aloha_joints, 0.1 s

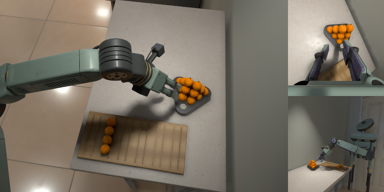R joints -20 101 71 105 84 74 -54, 649 -383 106, 17 -52 -84, -61 -72 32, 39. Torso joints 568. Camera 330 -307 713, 43 -1 -90, -3 -100 0
[-0.346, 1.758, 1.231, 1.833, 1.465, 1.289, -0.935, 0.33, 0.568]

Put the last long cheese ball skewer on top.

[-0.358, 1.800, 1.231, 1.805, 1.340, 1.419, -0.985, 0.33, 0.568]
